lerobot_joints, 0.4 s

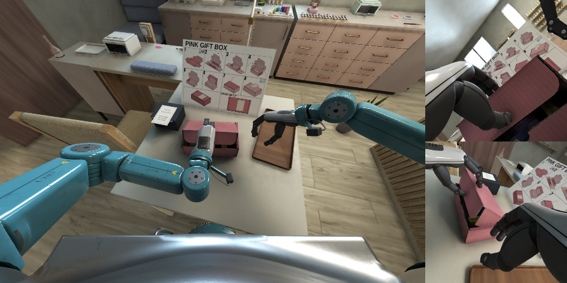R joints 60 62 -62 114 87 -50 7, 447 -175 906, -20 27 -94, 75 67 3, 36, tips 15 21 124, 21 72 125, 4 72 125. L joints 61 20 -99 120 -30 -100 91, 464 11 902, 67 -4 -74, -74 5 -67, 39, tips 15 -20 124, 21 -74 125, 4 -74 125. Torso joints 279. Base. Head 0 56. Camera 150 0 1322, 56 0 -83, 0 -100 0
{"right_j1.pos": 60.2, "right_j2.pos": 62.0, "right_j3.pos": -62.1, "right_j4.pos": 114.0, "right_j5.pos": 87.3, "right_j6.pos": -50.0, "right_j7.pos": 6.5, "right_grip.pos": 37, "right_thumb_x.pos": 15.3, "right_thumb_y.pos": 21.2, "right_thumb_z.pos": 124.1, "right_index_x.pos": 21.4, "right_index_y.pos": 71.9, "right_index_z.pos": 125.1, "right_middle_x.pos": 4.1, "right_middle_y.pos": 72.4, "right_middle_z.pos": 124.9, "left_j1.pos": 60.9, "left_j2.pos": 19.6, "left_j3.pos": -99.3, "left_j4.pos": 120.4, "left_j5.pos": -30.3, "left_j6.pos": -99.8, "left_j7.pos": 91.4, "left_grip.pos": 40, "left_thumb_x.pos": 15.3, "left_thumb_y.pos": -19.9, "left_thumb_z.pos": 124.3, "left_index_x.pos": 21.0, "left_index_y.pos": -73.7, "left_index_z.pos": 125.2, "left_middle_x.pos": 4.2, "left_middle_y.pos": -73.7, "left_middle_z.pos": 125.3, "t1.pos": 279.3, "forward.pos": 0.0, "left.pos": 0.0, "turn_left.pos": 0.0, "pan.pos": 0.1, "tilt.pos": 55.9}

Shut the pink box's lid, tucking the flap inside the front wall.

{"right_j1.pos": 60.2, "right_j2.pos": 62.0, "right_j3.pos": -62.1, "right_j4.pos": 113.9, "right_j5.pos": 87.3, "right_j6.pos": -50.0, "right_j7.pos": 6.5, "right_grip.pos": 38, "right_thumb_x.pos": 15.5, "right_thumb_y.pos": 21.3, "right_thumb_z.pos": 124.6, "right_index_x.pos": 21.5, "right_index_y.pos": 72.0, "right_index_z.pos": 125.1, "right_middle_x.pos": 4.1, "right_middle_y.pos": 72.5, "right_middle_z.pos": 124.8, "left_j1.pos": 60.2, "left_j2.pos": 19.4, "left_j3.pos": -101.1, "left_j4.pos": 118.9, "left_j5.pos": -34.1, "left_j6.pos": -99.6, "left_j7.pos": 92.9, "left_grip.pos": 40, "left_thumb_x.pos": 15.4, "left_thumb_y.pos": -19.7, "left_thumb_z.pos": 124.3, "left_index_x.pos": 20.9, "left_index_y.pos": -73.3, "left_index_z.pos": 125.1, "left_middle_x.pos": 4.5, "left_middle_y.pos": -72.4, "left_middle_z.pos": 125.3, "t1.pos": 279.2, "forward.pos": 0.0, "left.pos": 0.0, "turn_left.pos": 0.0, "pan.pos": 0.0, "tilt.pos": 55.9}
